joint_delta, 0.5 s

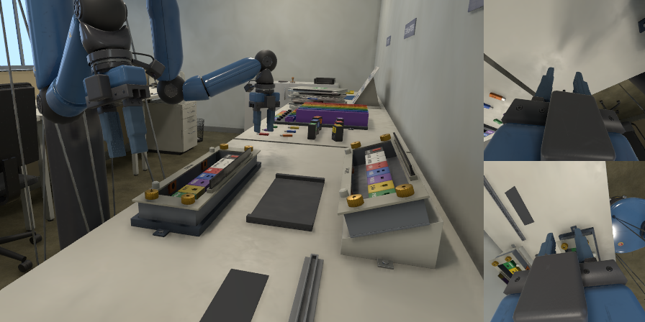R joints 27 -8 137 0 -113 69, 365 -362 972, 25 -13 -96, -96 9 -27, 40. L joints 27 -4 118 0 -113 -69, 361 360 882, 0 0 -100, -67 -74 0, 40. Torso joints 713. Base. Camera 751 -838 1118, -35 90 -27, 93 37 2

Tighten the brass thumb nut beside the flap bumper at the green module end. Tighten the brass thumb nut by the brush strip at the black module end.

done
